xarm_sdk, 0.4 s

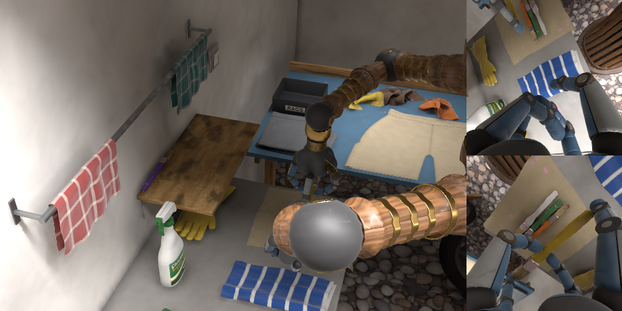R 506 -185 1042, 2 0 -100, 100 0 2, 17, tips 0 -18 163, 121 0 175, 0 19 163, -117 0 176. L 487 141 1099, 14 -45 -88, -95 -30 0, 38, tips 0 30 175, -27 0 110, 0 -27 179, 12 0 139. Base. Camera 279 1205 2206, 27 -76 -59, -95 -32 -1
right.set_servo_cartesian([505.6, -184.6, 1042.5, 179.0, -0.3, 90.0])
right.set_gripper_position(75)
right.move_thumb(0.0, -17.7, 162.6)
right.move_index(120.5, 0.1, 174.7)
right.move_middle(-0.3, 19.1, 162.8)
right.move_ring(-117.0, -0.4, 175.9)
left.set_servo_cartesian([487.0, 140.5, 1099.0, 179.9, -28.3, -72.3])
left.set_gripper_position(164)
left.move_thumb(0.0, 29.8, 174.9)
left.move_index(-26.9, -0.1, 110.0)
left.move_middle(-0.1, -27.5, 179.1)
left.move_ring(12.3, 0.2, 139.5)
base.move(0.0, 0.0, 0.0)

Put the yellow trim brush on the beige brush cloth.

right.set_servo_cartesian([480.3, -184.1, 995.3, 179.2, -0.3, 90.0])
right.set_gripper_position(12)
right.move_thumb(0.0, -14.0, 159.9)
right.move_index(115.9, 0.1, 177.1)
right.move_middle(0.2, 13.3, 158.7)
right.move_ring(-115.6, -0.4, 176.5)
left.set_servo_cartesian([487.2, 140.6, 1099.0, 179.9, -28.3, -72.3])
left.move_thumb(0.0, 30.2, 175.1)
left.move_index(-26.2, -0.2, 114.3)
left.move_middle(-0.1, -27.8, 179.2)
left.move_ring(17.8, 0.2, 128.9)
base.move(0.0, 0.2, 0.0)
